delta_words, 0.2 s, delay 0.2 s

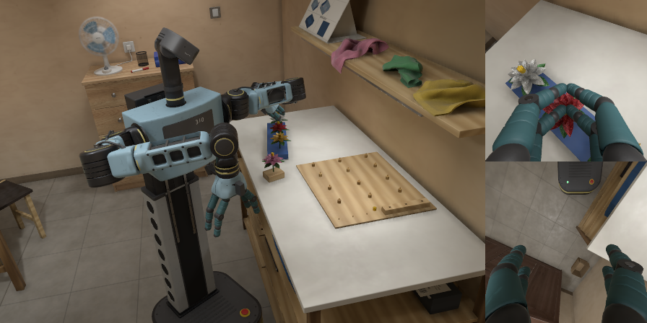R -78 629 845, 0 100 0, 76 0 65, 112, tips 19 -66 131, 19 66 131, -19 66 131, -19 -66 131. L 122 809 1907, 51 77 39, 60 0 -80, 0, tips 19 7 131, 19 -6 131, -19 -6 130, -19 6 131. Base. Camera 956, -4 48 87, 100 8 0

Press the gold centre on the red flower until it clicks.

R right 0 L right 1 up 3 near 1 tipaway 0t500498499i500505498m500503499r500497499 B500500500
